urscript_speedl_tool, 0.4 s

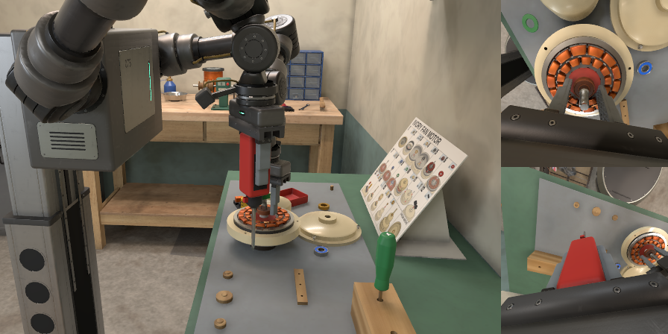R 11 245 697, 0 100 0, -47 0 88, 42. L 41 423 957, 0 100 0, 85 0 -53, 42. Base. Camera 539, 1 32 95, 100 -2 0

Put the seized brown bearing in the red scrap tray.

speedl(in_tool([0.000, 0.000, 0.000, 0.00, 0.00, 0.00]), a=5) # right
rq_move(186) # right
speedl(in_tool([0.000, 0.001, -0.007, 0.00, 0.00, 0.00]), a=5) # left
rq_move(199) # left
set_base([0.000, 0.000, 0.000])
